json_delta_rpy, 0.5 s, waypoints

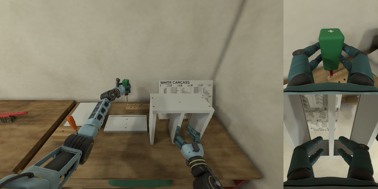R 531 -57 187, 94 35 1, -35 94 -1, 38, tips 19 -27 131, 19 27 131, -19 27 131, -19 -27 131. L 791 374 224, 98 -6 -19, -6 -100 -2, 34, tips 19 24 130, 19 -26 130, -19 -25 130, -19 25 131. Base. Head 18 33. Camera 140 29 629, 79 26 -55, 32 -95 0

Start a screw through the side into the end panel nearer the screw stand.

{"right": {"position": {"x": -0.4, "y": -0.2, "z": 0.2}, "thumb": {"thumb_x": 0.0, "thumb_y": -0.7, "thumb_z": 0.2}, "index": {"index_x": 0.0, "index_y": 0.1, "index_z": -0.1}, "middle": {"middle_x": 0.0, "middle_y": 1.0, "middle_z": -0.2}, "ring": {"ring_x": 0.0, "ring_y": -0.9, "ring_z": 0.1}}, "left": {"position": {"x": -0.2, "y": 0.1, "z": 37.5}, "rotation": {"roll": 0.1, "pitch": 0.0, "yaw": 0.0}, "grip": 0.17, "thumb": {"thumb_x": -0.1, "thumb_y": -40.2, "thumb_z": -24.0}, "index": {"index_x": -2.0, "index_y": 56.0, "index_z": -46.0}, "middle": {"middle_x": -2.0, "middle_y": 55.1, "middle_z": -47.0}, "ring": {"ring_x": -2.0, "ring_y": -55.0, "ring_z": -46.0}}, "base": {"forward": -0.1, "left": -0.1, "turn_left": 0.0}}
